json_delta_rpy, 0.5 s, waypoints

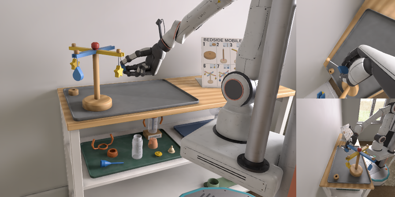R 623 65 152, 56 78 -29, 30 -51 -80, 30, tips 21 39 176, 33 89 177, 9 92 178, -15 61 79, -31 59 73. Camera -208 819 431, 62 -69 -36, -73 -68 4

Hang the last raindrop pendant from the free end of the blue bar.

{"arm": {"position": {"x": 10.3, "y": 12.3, "z": 8.0}, "rotation": {"roll": -0.1, "pitch": -15.1, "yaw": 14.3}, "grip": 0.12, "thumb": {"thumb_x": 1.1, "thumb_y": 12.1, "thumb_z": -3.0}, "index": {"index_x": -0.9, "index_y": -5.8, "index_z": -1.7}, "middle": {"middle_x": -0.2, "middle_y": -6.3, "middle_z": -2.3}, "ring": {"ring_x": 0.4, "ring_y": -0.1, "ring_z": -0.1}, "little": {"little_x": 1.0, "little_y": -0.3, "little_z": 0.6}}}
